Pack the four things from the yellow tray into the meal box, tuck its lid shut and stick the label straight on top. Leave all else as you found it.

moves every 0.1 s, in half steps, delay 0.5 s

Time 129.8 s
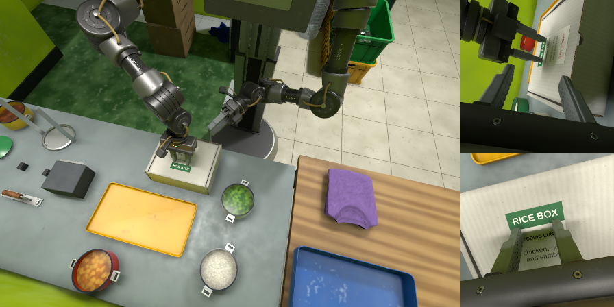C563 R462690339495598480403500524040e421594385 L491674362428524434507596527073e597654381

R509484533
R513494554
R512512550
R507522527
R503518509
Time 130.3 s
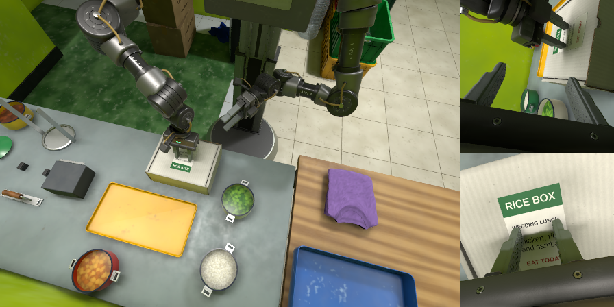C563 R462692342495598480403500524040e421595386 L500666362428523434507596527080e605654383

hold
hold
hold
R501496501
R500484500
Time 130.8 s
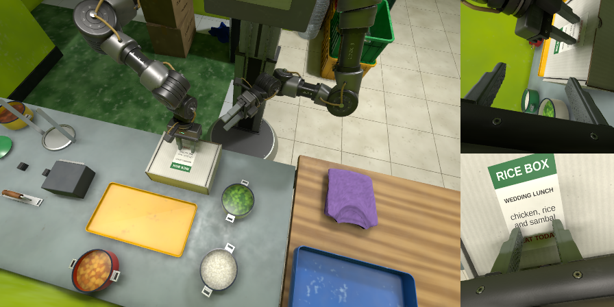C563 R464693351495598480403500525040e419597388 L499666362428523434507596526080e605654383

R500458497
R497432497500500500513
R489412494
R476402490500500500532
R465400484e476412504
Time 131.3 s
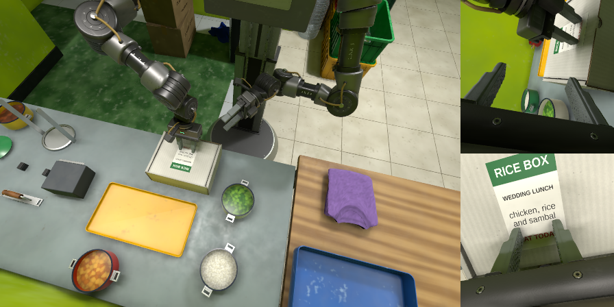C563 R465692351495598480403500524040e419596388 L499666361428523434507596526080e605654383

R459406481500500500527e476400507
R459414481
R466428485501500499505
R476448490
R485466493
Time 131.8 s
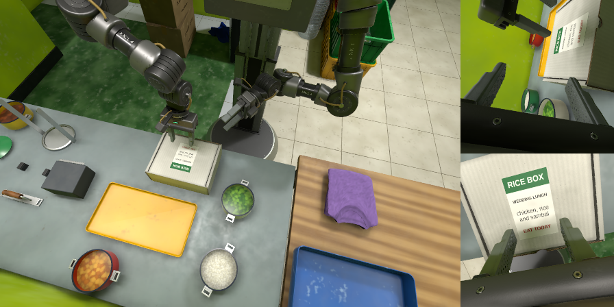C563 R462674349495598480403500524066e415586387 L500666362428523434507596526080e605654383

R492484497
hold
hold
L500500500
hold
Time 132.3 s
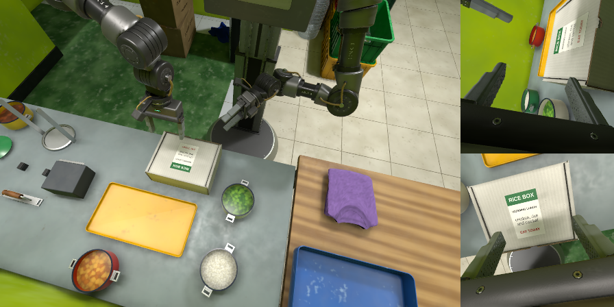C563 R454656345496598480403501524090e410568390 L499666362428523434507596526080e605653383

hold
hold
hold
hold
hold
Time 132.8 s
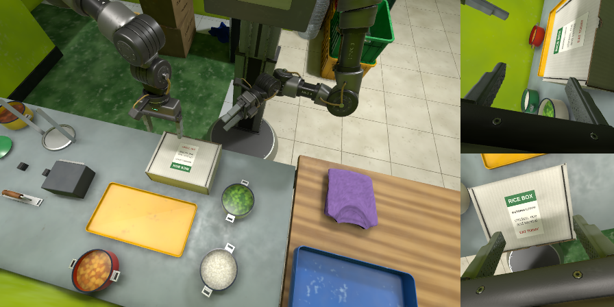C563 R453655345495598480403500524090e409567391 L499666361428523434507596527080e605653383

hold
hold
hold
hold
hold
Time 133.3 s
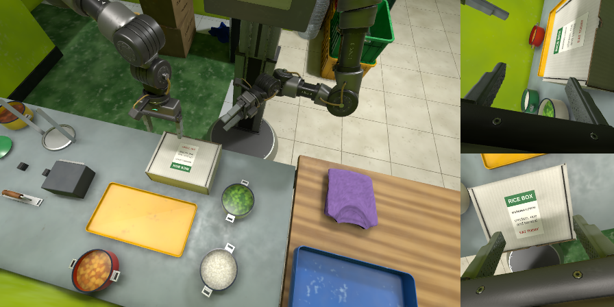C563 R453655345495598480403500524090e409567391 L499666361428523434507596526080e605653383

done
